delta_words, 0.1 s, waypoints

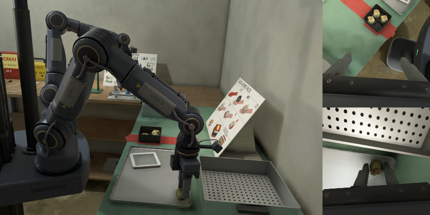R 92 473 685, -1 100 0, 18 0 -98, 32. L -135 293 1282, 25 88 -40, -84 0 -54, 110. Base. Camera 507, 2 30 95, 100 -5 0

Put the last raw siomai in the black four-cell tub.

R right 0 tipaway 0 close 6 L right 0 ccw 1
